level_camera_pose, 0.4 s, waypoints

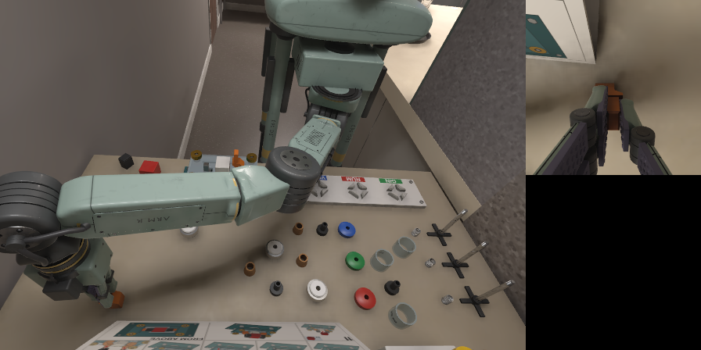R -241 513 171, 0 100 0, -99 0 -10, 10. Base. Camera 571, 7 73 68, 100 -9 0
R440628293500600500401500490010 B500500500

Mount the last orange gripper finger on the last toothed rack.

R442615298500600500405500469007
